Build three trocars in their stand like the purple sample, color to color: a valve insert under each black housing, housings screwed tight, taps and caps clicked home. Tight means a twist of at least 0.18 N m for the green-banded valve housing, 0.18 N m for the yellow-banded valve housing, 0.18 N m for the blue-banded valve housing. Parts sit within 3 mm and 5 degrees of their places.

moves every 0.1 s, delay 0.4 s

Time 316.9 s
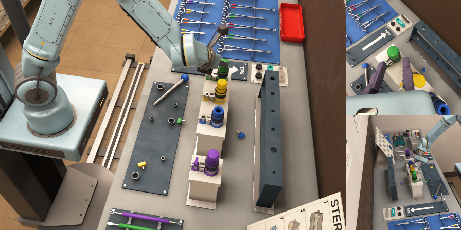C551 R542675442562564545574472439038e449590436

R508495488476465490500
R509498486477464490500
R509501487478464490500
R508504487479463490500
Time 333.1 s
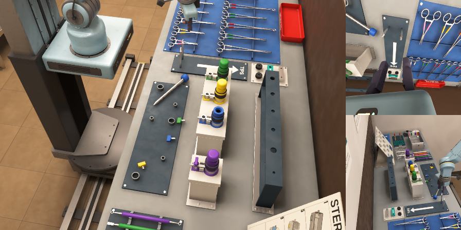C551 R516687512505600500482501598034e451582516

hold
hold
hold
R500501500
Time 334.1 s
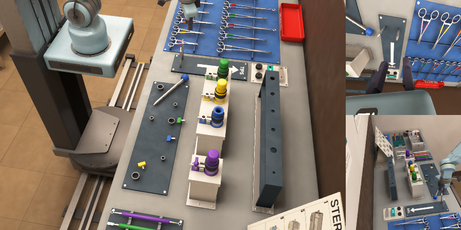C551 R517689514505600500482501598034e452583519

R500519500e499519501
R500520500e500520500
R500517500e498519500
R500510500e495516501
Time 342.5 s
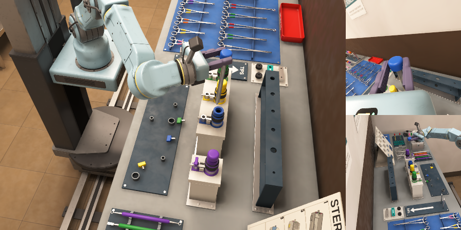C551 R538636402595493531531500405028e454631460

hold
hold
hold
R501501500
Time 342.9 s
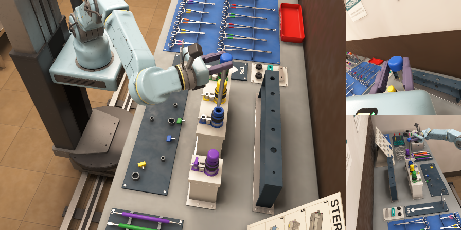C551 R538637401595491531532501405028e454632459

R502503501
R502505501
R501505500
R500506500
R500506500
R500505500
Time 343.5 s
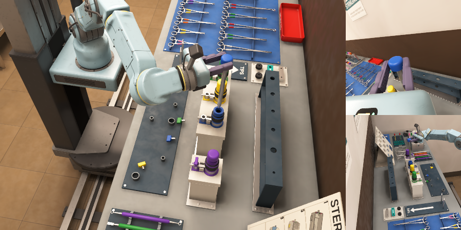C551 R538638401595491531532501405028e455632459

R500505500
R500506500
R500506500
R500505500
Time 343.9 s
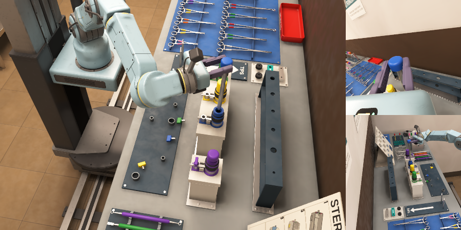C551 R538641401595491531532501405028e455633459

hold
hold
hold
hold
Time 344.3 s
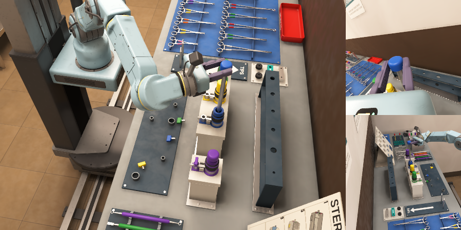C551 R539644401595491531531501405028e455633458

hold
R500499499
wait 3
R499511500
R500523500
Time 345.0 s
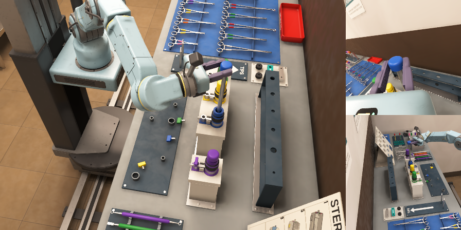C551 R539644401595491531532501405028e455633458

R500534500
R500540500
R500543500
R500545500
R500544500
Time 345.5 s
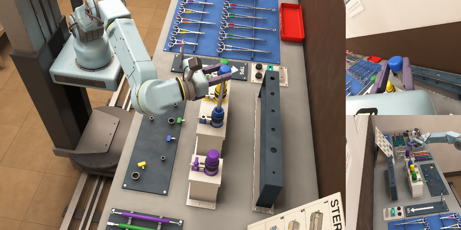C551 R538649401595491531531501405028e455634457

R500543500
R500532500
R500520500
R500510500
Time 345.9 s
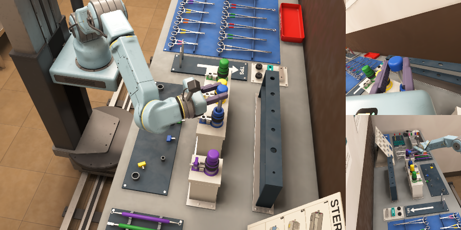C551 R538667401595491531531501405028e456640453

R500504500
R500501500
hold
R500500500
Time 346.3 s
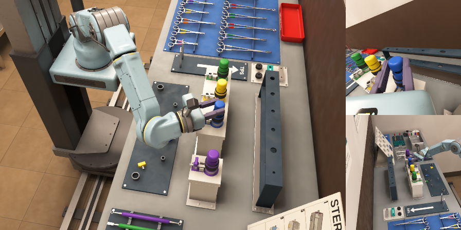C551 R538681401595491531531501405028e457646449

hold
R500500500500500500510
hold
hold
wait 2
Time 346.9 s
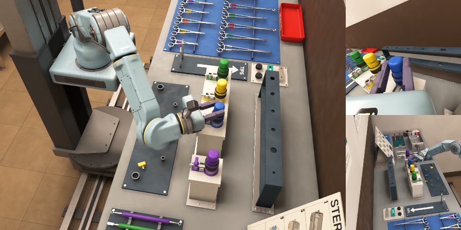C551 R538683401595491531531501405028e457646449

R500500498
R501500497
hold
hold
hold
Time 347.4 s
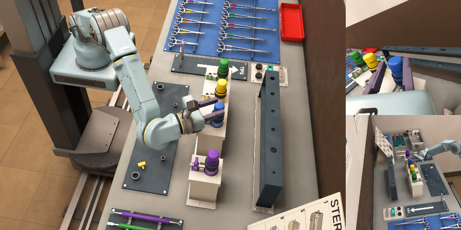C551 R538683401595491531531501405038e457646449

R494501497
R488503495497501501500
R480506492490501504500
R475509490481500508500
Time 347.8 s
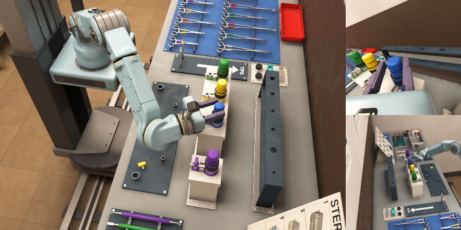C551 R539683401595491531531501405038e457647449

R469512487472499513500
R466514486466497516500
R465515487463493518500
R465518487462490519500
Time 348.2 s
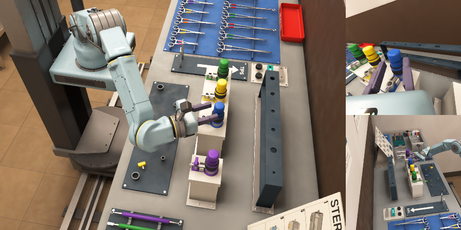C551 R532685398595498531531492405038e455646448

R466518490463488520500
R465519493464486522500
R466519496466483524500
R466520497468481526500
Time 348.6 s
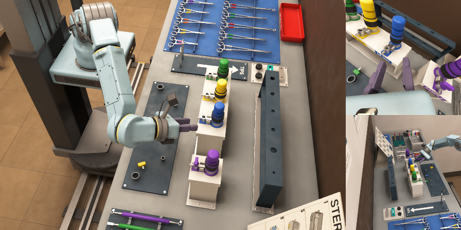C551 R517691392589536528544454423038e450641449

R466521499471479527500
R466523500473478528500
R467527500477477529500
R469530499480478529500
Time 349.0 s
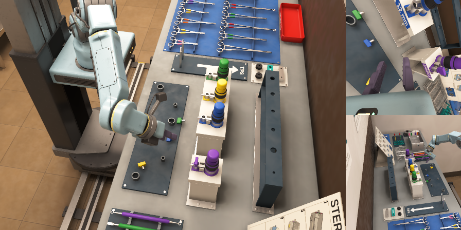C551 R502700389564575516575443467038e449634455

R479527498486483523500
R488523498491488517500
R496516499495494510500
R499509500497497505500
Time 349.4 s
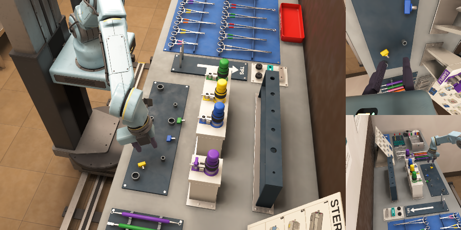C551 R487710388525597497596476514038e454629463

R499503500499499502500
R500501500
R501501500
hold
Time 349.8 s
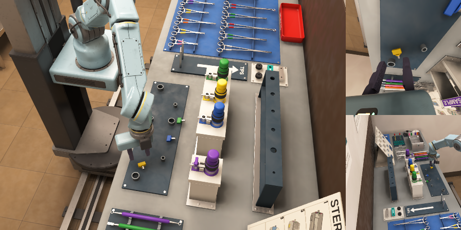C551 R482719387505599487595499531038e461631465

hold
hold
R500505499
R501511499
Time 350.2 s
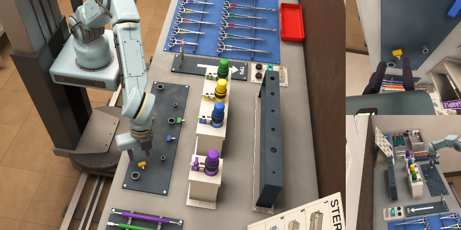C551 R482719387504599487595501532038e462631465

R501515498
R501516498
R501513498
R500509499
R500505500
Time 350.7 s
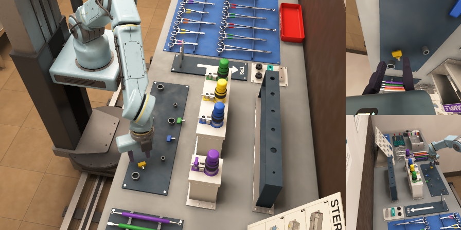C551 R482722387504599487595501532038e463632464

hold
hold
hold
R498502498
